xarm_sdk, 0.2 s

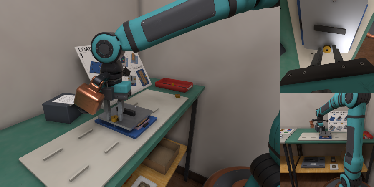R 604 185 58, 0 0 -100, -98 -21 0, 33. Camera 321 574 321, 40 -84 -36, -90 -43 -1
arm.set_servo_cartesian([604.0, 185.5, 57.5, -180.0, 0.1, -77.8])
arm.set_gripper_position(254)

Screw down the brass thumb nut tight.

arm.set_servo_cartesian([605.1, 185.1, 57.3, -180.1, 0.1, -41.8])
